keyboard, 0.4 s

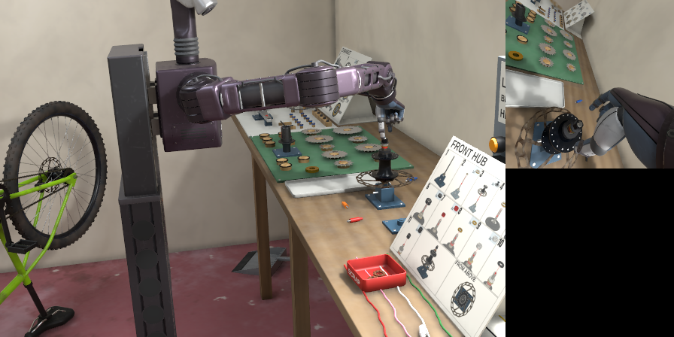R 335 468 1726, 0 100 0, 51 0 86, 37, tips 9 7 104, 14 77 105, 6 37 58, -8 35 51, -18 33 47. Base. Camera 673, -2 30 95, 100 6 0

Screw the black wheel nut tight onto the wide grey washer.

> a37 r25 s26 e13 z5 thumb 2 0 0 index 0 -5 1 middle 0 0 1 ring 0 0 2 little 0 0 1
